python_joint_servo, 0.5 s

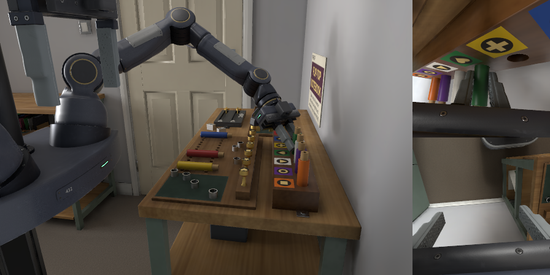R joints -23 2 -16 101 -20 80 11, 377 -252 1091, 0 0 -100, 0 100 0, 110. L joints 33 55 30 79 11 27 -84, 654 199 868, 49 -59 -64, 77 64 0, 20. Torso joints 498. Base. Camera 589 -552 1136, -21 92 -32, 98 21 -3
right.servo_j([-0.403, 0.042, -0.274, 1.759, -0.342, 1.399, 0.199])
right.gripper.move(0.110)
left.servo_j([0.575, 0.957, 0.515, 1.386, 0.189, 0.468, -1.471])
left.gripper.move(0.020)
torso.move(0.498)
base.move(0.000, 0.000, 0.000)

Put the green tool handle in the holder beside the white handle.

left.servo_j([0.577, 0.960, 0.516, 1.384, 0.189, 0.468, -1.473])
left.gripper.move(0.035)
